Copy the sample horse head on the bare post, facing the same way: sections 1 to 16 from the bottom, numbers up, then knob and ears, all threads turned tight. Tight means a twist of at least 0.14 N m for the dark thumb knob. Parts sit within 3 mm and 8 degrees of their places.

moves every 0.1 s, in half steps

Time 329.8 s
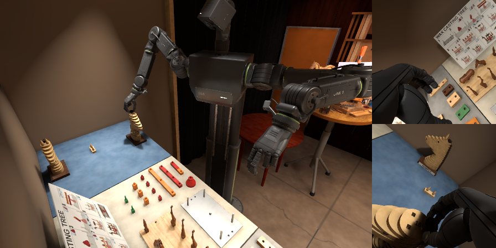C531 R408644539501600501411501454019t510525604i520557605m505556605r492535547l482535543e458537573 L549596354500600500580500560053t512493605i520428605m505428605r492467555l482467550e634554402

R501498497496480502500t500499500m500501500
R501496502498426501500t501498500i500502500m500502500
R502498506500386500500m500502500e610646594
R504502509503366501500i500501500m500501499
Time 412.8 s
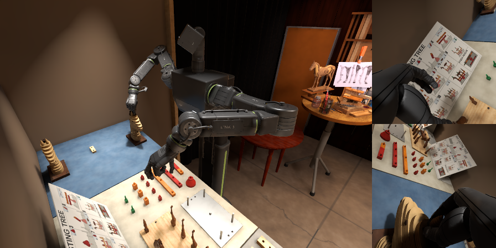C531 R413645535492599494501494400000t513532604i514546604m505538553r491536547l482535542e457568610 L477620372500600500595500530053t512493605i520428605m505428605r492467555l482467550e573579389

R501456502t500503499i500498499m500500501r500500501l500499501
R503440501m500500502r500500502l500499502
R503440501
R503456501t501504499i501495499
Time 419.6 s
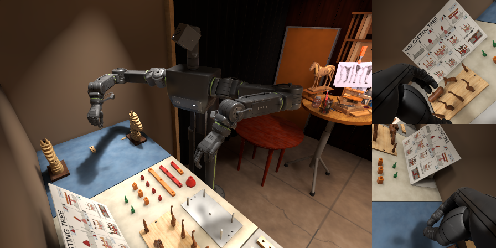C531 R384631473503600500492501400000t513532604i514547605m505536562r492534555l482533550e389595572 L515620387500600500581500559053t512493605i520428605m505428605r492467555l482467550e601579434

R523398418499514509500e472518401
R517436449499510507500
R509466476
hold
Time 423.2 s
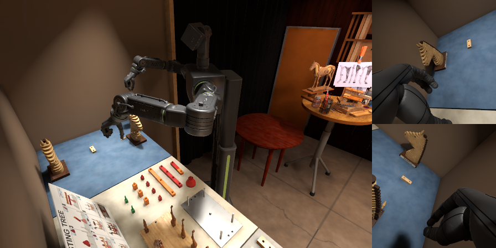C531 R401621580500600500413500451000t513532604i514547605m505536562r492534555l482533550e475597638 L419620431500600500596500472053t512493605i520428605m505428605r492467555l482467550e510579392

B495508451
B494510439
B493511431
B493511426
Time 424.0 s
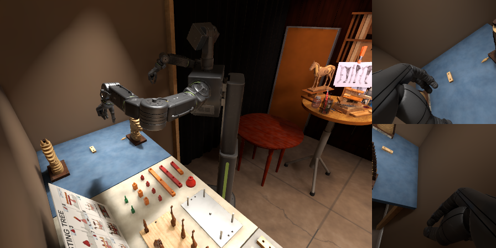C531 R438621616500600500401500485000t513532604i514547605m505536562r492534555l482533550e526597644 L400620471500600500579500439053t512493605i520428605m505428605r492467555l482467550e471579401

B497505467
B498503484
B499502490
B498503481
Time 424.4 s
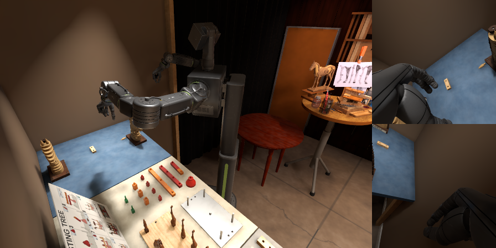C531 R444621620500600500400500491000t513532604i514547605m505536562r492534555l482533550e535597643 L398620477500600500576500435053t512493605i520428605m505428605r492467555l482467550e464579404

B495505465
B493507450
B492509438
B492511430
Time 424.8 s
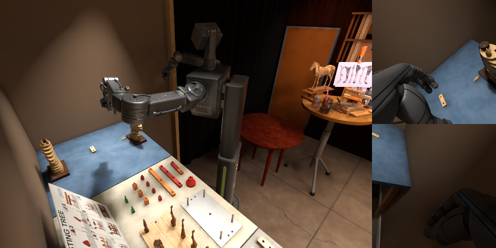C531 R463621630500600500400500506000t513532604i514547605m505536562r492534555l482533550e554597639 L397620495500600500565500424053t512493605i520428605m505428605r492467555l482467550e453579411

B491511426
B491511427
B492510431
B493509440
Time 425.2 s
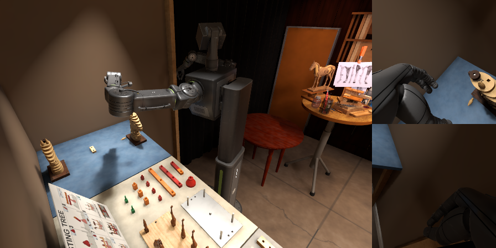C531 R491621638500600500403500526000t513532604i514547605m505536562r492534555l482533550e582597628 L398620519500600500549500413053t512493605i520428605m505428605r492467555l482467550e436579426

B494507452
B495505467
B498503484
hold
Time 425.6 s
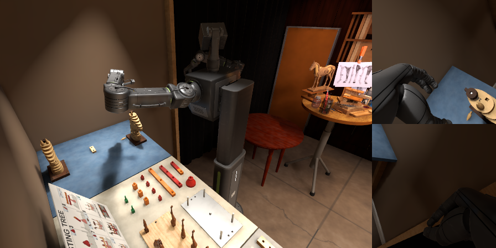C531 R502621639500600500406500534000t513532604i514547605m505536562r492534555l482533550e595597621 L400620529500600500541500409053t512493605i520428605m505428605r492467555l482467550e429579435

hold
hold
hold
hold
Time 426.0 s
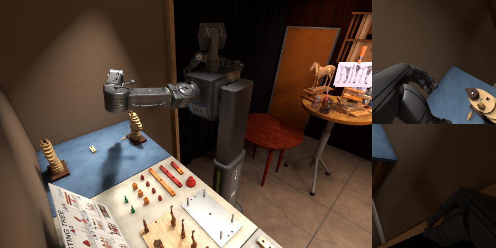C531 R501621639500600500406500534000t513532604i514547605m505536562r492534555l482533550e595597621 L400620529500600500542500409053t512493605i520428605m505428605r492467555l482467550e429579435

hold
Lt500503500i499496500m500507498
Lt500509500i497490500m499522488
Lt500514499i495486499m500531472
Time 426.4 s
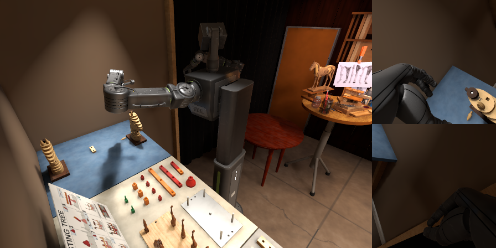C531 R501621639500600500406500534000t513532604i514547605m505536562r492534555l482533550e595597621 L400620529500600500542500409054t512499605i518421606m504443598r492467555l482467550e429579435

Lt500514498i494487498m501526464
Lm501514473
hold
Lm500502494
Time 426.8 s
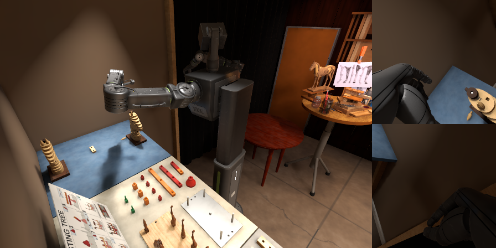C531 R501621639500600500406500534000t513532604i514547605m505536562r492534555l482533550e595597621 L400620529500600500542500409060t512510603i513411604m505463566r492467555l482467550e429579435

Lm500500496
hold
L497508499501498497500t500494501i500509501
L486538502505494491500t501489498i500515494
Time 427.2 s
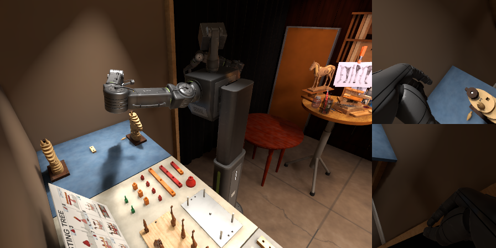C531 R501621639500600500406500534000t513532604i514547605m505536562r492534555l482533550e595597621 L400621529500600500542500409055t512507603i513416605m505463563r492467555l482467550e429579435

L471574504509488481500t501484491i500516489
L455616506514480472500t500486487i500512487
L445646509518474466500t500489489i501509492
L440666508522470464500t500489494i501510497e476542541
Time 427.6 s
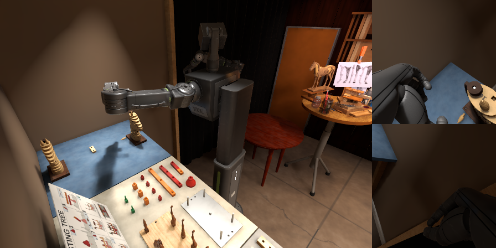C531 R501621639500600500406500534000t513532604i514547605m505536562r492534555l482533550e595597621 L393639531516598509551499414029t513490591i513434591m505463563r492467555l482467550e427583438

L441674506524470466500t501490498i501505500e474550550
Re500502500 L443676505527470467500t500495499i500505500e474568557
L443676505526470469500t500498500i500503500
L447676503526472474500
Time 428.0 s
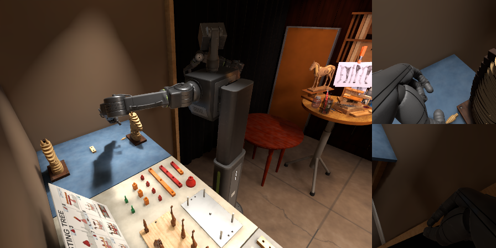C531 R501621639500600500406500534000t513532604i514547605m505536562r492534555l482533550e595597621 L384667533532591525564499423018t513483590i514440591m505463563r492467555l482467550e422593446

L453670503523474477500
L468650501517480484500t500501500i500501500
L482618499511486491500t501497499i501505498m500500499r500500499l500500499e520614541
L494572496t501498500i500500501m501500500r500499500l501500500
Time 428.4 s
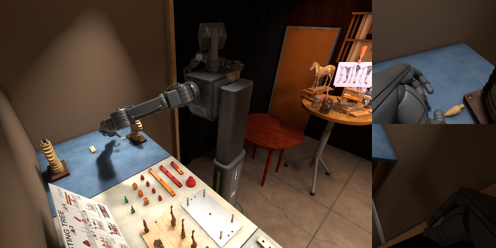C531 R501621639500600500406500534000t513532604i514547605m505536562r492534555l482533550e595597621 L378690533538585536571499429016t514481590i514443591m505463562r492467555l482467550e423613455

L500536496t501496499i501504499m500500499
Lt500500501i499498501m500500501r500500501
hold
hold
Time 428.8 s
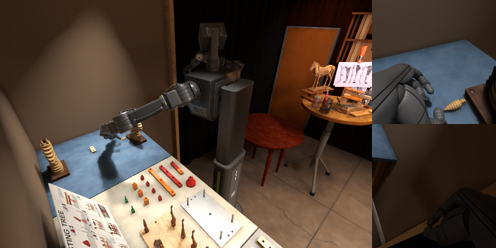C531 R502621639500600500406500534000t513532604i514547605m505536562r492534555l482533550e595597621 L378692533537585537572500430015t514480591i514442592m505463563r492466556l483467550e425618456

hold
Li500499500
L509500505
L525508522
L537518536502500499500
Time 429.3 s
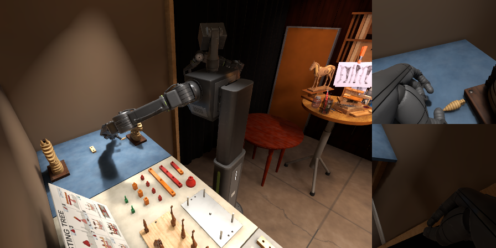C531 R501621639500600500406500534000t513532604i514547605m505536562r492534555l482533550e595597621 L379693534537585538572500430016t514481591i514441592m505463563r492466556l483467550e425618456

L537530536
L528534525
L516526513
hold
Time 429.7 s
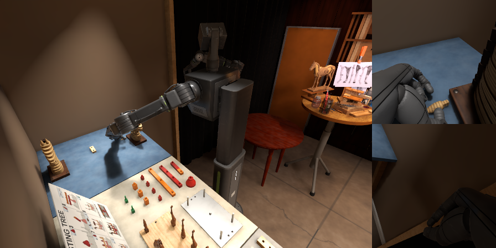C531 R501621639500600500406500534000t513532604i514547605m505536562r492534555l482533550e595597621 L384698539537585538572500430016t514481591i514441592m505463563r492466556l483467550e425621459

hold
hold
hold
L502500499
L500504500
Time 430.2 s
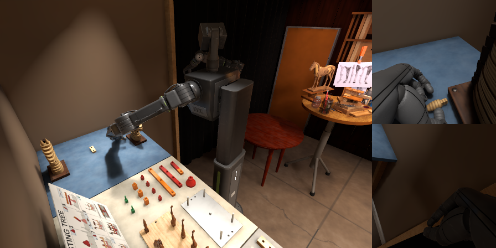C531 R501621639500600500406500534000t513532604i514547605m505536562r492534555l482533550e595597621 L384699539537585538572500430016t514481591i514441592m505463563r492466556l483467550e425622459

L500506500
L502506499
L501508497
L501508497
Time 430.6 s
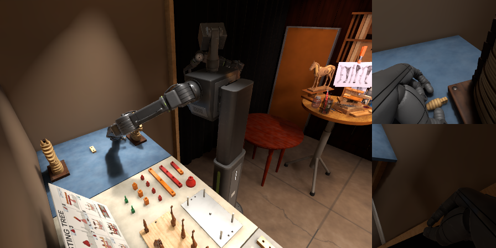C531 R501621639500600500406500534000t513532604i514547605m505536562r492534555l482533550e595597621 L384700540537585538572500430016t514481591i514441592m505463563r492466556l483467550e426623460

L501508497
L502508499
L502508499
L502508499
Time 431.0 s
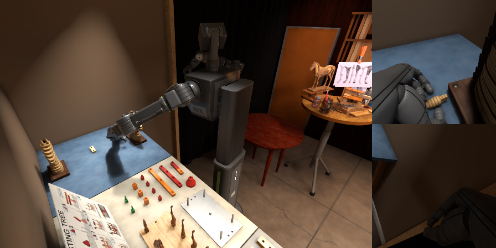C531 R502621639500600500406500534000t513532604i514547605m505536562r492534555l482533550e595597621 L384701539537585538572500430016t514481591i514441591m505463563r492466556l483467550e426624461

L502498499
hold
hold
hold
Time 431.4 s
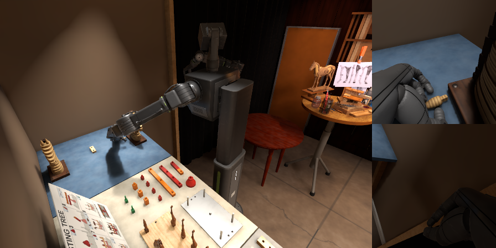C531 R501621639500600500406500534000t513532604i514547605m505536562r492534555l482533550e595597621 L384701540537585538572500430016t514481591i514441591m505463563r492466556l483467550e426624461

hold
hold
Lt500497499i500503500
Lt500495500i500505500
hold
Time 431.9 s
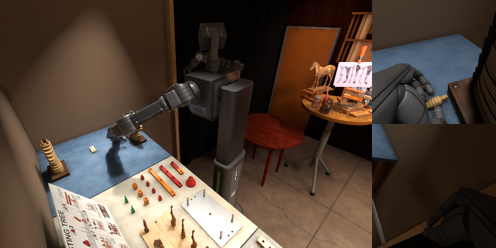C531 R501621639500600500406500534000t513532604i514547605m505536562r492534555l482533550e595597621 L384701540537585538572500430012t514478591i514444592m505463563r492466556l483467550e426624460

L504500498i500505500
Lt500498500i500505500
Li500505500
Lt500498500i501505500
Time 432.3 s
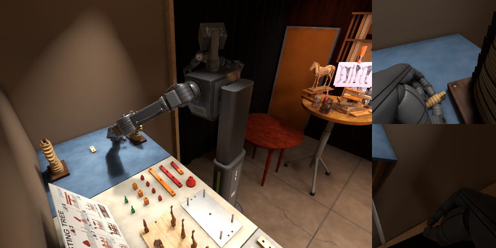C531 R502621639500600500406500534000t513532604i514547605m505536562r492534555l482533550e595597621 L385701539537585538572500430006t514475591i515449592m505463563r492466556l483467550e426624460

Lt500497500i501505500
Lt500498500
Lt500499499i500502498m500500499r500500499l500500499
Lt500497498i500503497m500500497r500500497l500500498
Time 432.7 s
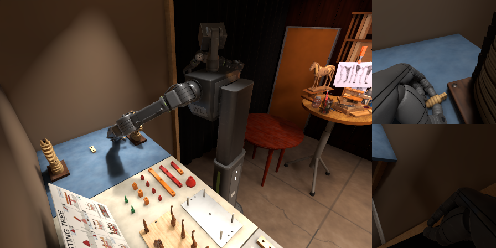C531 R502621639500600500406500534000t513532604i514547605m505536562r492534555l482533550e595597621 L385701539537585538572500430005t515474590i515451592m505463562r492466555l483467550e426624460

Lt500498498
Lt500497499i500503499m500500497l500500498
Lm500500497r500500498l500500498
hold
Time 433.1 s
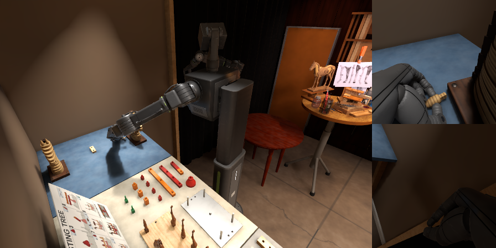C531 R501621639500600500406500534000t513532604i514547605m505536562r492534555l482533550e595597621 L385701539537585538572500430004t514474590i515451592m505463558r492466552l482467547e426624460

L502500499r500499498l500499499
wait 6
L502496499t501497499i501504498m500500499l500500499
L502492499t501496499m500500498r500499499
L502484499
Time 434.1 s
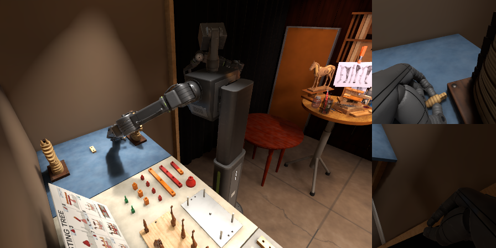C531 R501621639500600500406500534000t513532604i514547605m505536562r492534555l482533550e595597621 L385701540537585538572500430004t515474590i516452592m505463556r492465550l482466546e426624460

L502478499t500497499i500503499
L502470499m500500501
L502466499
L502460499r500501501
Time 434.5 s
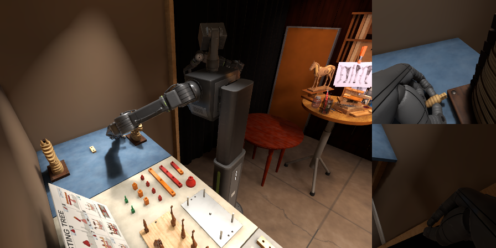C531 R501621639500600500406500534000t513532604i514547605m505536562r492534555l482533550e595597621 L385696540537585538572500430004t514474590i515451592m505463557r492465550l482466545e425621459

L501458497
L501466497
hold
hold
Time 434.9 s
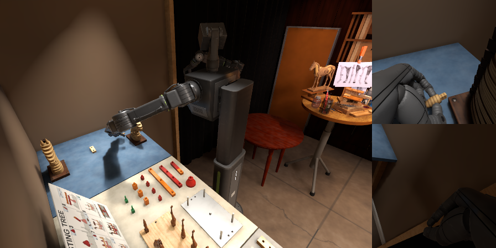C531 R501621639500600500406500534000t513532604i514547605m505536562r492534555l482533550e595597621 L385692540537585538572500430004t514474590i515451592m505463557r492466551l482466545e424617456

hold
hold
R530498498500504500500 L499464492499502503500
R561498500500508500500 L496432480496502506500
R603498501500516500500 L491410458491504510500
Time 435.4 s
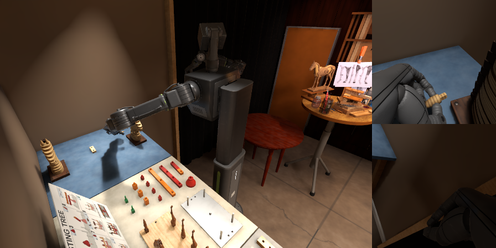C531 R506621639500600500407500536000t513532604i514547605m505536562r492534555l482533550e598596619 L384686538536586537571501430004t514474590i515451592m505463557r492466551l482466545e423614454

R630500503500520500500 L487414434487506514500e495418448
R638518501500522500500 L476438399478510520500e506432439
R628542504500520500500 L464464367473512529500t501497499i501504498e516448430
R606578502498518501500 L454486343467516534500m500500499r500499499
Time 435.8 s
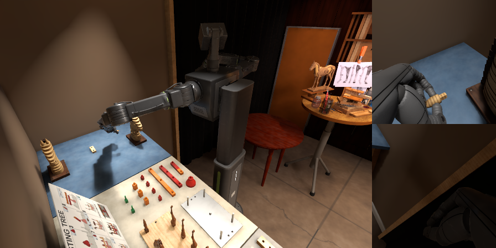C531 R528625640499600501412499547000t513532604i514547605m505536562r492534555l482533550e617587607 L380676521526593525568501426004t515474590i515451592m505463557r492466551l482466545e424602444

R584604503497514499500 L450496330466516538500t501496499i501505498
R557606501 L449498326465518539500m500499498r500499498l500500499
R535590500 L453498324465518541500t501495499
R517558499500502500500 L453498326468518542500i501505497l500499499
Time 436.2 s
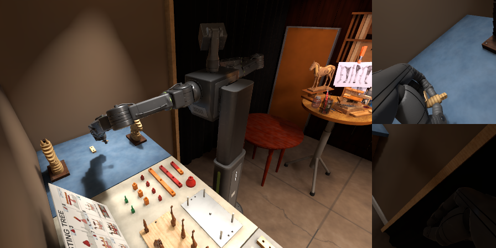C531 R536641641500600500414500551000t513532604i514547605m505536562r492534555l482533550e624582600 L371676493506600505560501420004t515474591i515452592m505462555r492465549l482466545e430598431

L455500330470516541500
L460500352475514537500t501496499i501504498
L467500379479512531500t500497499
R501500497 L480498424m500501501r500500501l501501501
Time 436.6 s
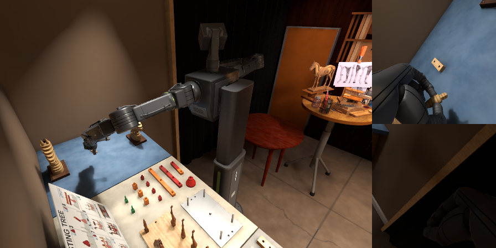C531 R537643641499600500414500551000t513532604i514547605m505536562r492534555l482533550e624582600 L364676469486599492553501415004t515474591i516452592m505462555r492464549l482465544e437596422

R502500499 L490498461491504510500i500503498m500501502
Lr500501501
Lr500501501l500500501
hold
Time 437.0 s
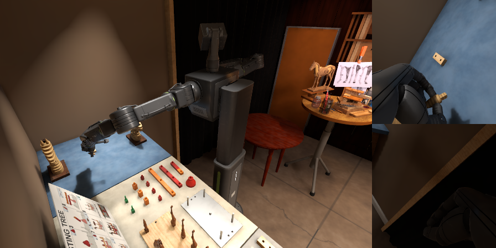C531 R537643641500600500414500551000t513532604i514547605m505536562r492534555l482533550e624582600 L363676466483598489552500415004t515474591i515452592m505463557r492465550l482466545e438596421

hold
hold
hold
R502490499e501494502 L502490499e498488501
R502476499e501480502 L502476499e498474501
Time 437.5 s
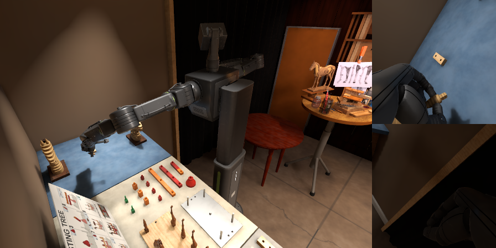C531 R537642641500600500414500551000t513532604i514547605m505536562r492534555l482533550e624582600 L363676466483598489552500415004t515474591i515452592m505463557r492465551l482466546e438596421

R502458499e500462500 L502456499e500456500
R502442499e500448500 L504440498e501446497
R502432499e500442500 L502430499e505440496
R502432499e500442500 L502430499e503440497
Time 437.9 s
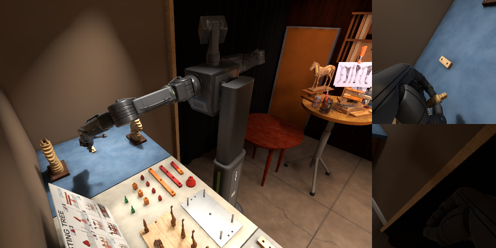C531 R537633641500600500414500551000t513532604i514547605m505536562r492534555l482533550e624575600 L363666466483598489552500415004t515474591i515452592m505463557r492466551l482466546e438588420

R504438498e500442500 L502438499e502442499
R502440499e500444500 L502440499e500444500
R502444499e500444500 L502444499e500444500
R502444499e500446500 L502444499e500444500
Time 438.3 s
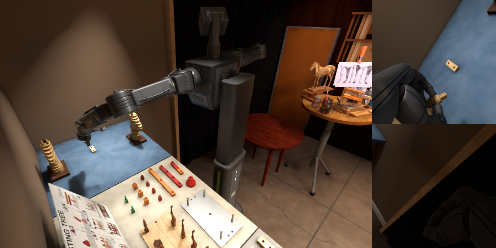C531 R537624641500600500414500551000t513532604i514547605m505536562r492534555l482533550e624565599 L363657466483598489552500415004t515474591i515452592m505463557r492465551l482466546e438578420

R502450499e499446503 L502450499e497446503
R502462499e497452503 L502462499e496452506
hold
hold
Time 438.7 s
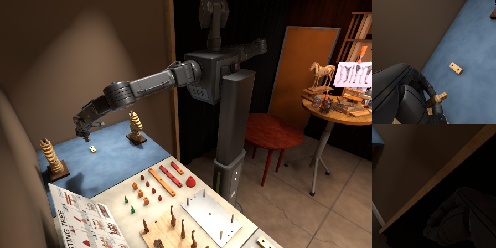C531 R537618641500600500414500551000t513532604i514547605m505536562r492534555l482533550e624557600 L363651466483598489552500415004t515474591i515452592m505463557r492465551l482466546e438571421

hold
hold
hold
B502500500
B509500498
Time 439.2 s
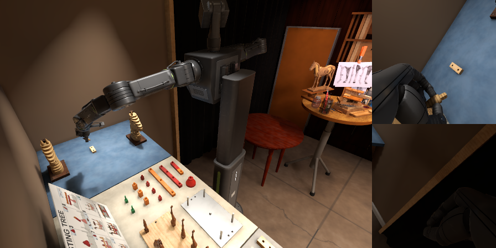C531 R537618641499600500414500551000t513532604i514547605m505536562r492534555l482533550e624557600 L363651466483598489552500415004t515474591i515452592m505463557r492465551l482466546e437570421

B521499496
B533499495
B543499493
B550498492
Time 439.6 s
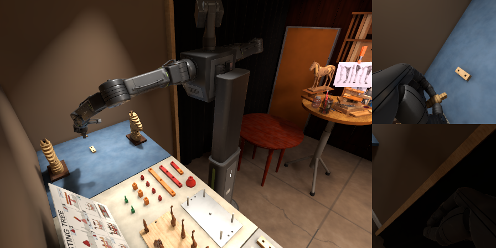C531 R531618649499600500415499552000t513532604i514547605m505536562r492534555l482533550e616557607 L354651476482598490551500414004t515474591i515452592m505463557r492465551l482466546e427570431

B554498491
B555498491
B551498491
B544498493
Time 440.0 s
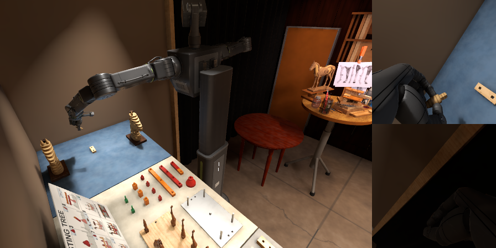C531 R518618666500600500416500555000t513532604i514547605m505536562r492534555l482533550e604557621 L337651498483598490549499413004t515474591i515452592m505463557r492465551l482466546e410570450

B535499494
B524500496
B511500498
hold
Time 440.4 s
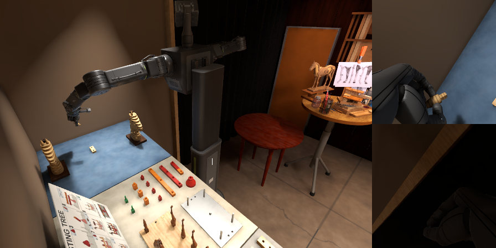C531 R512618674500600499417500556000t513532604i514547605m505536562r492534555l482533550e598557627 L329651508483598490548499412004t515474591i515452592m505463557r492465551l482466546e402570458

hold
hold
hold
hold
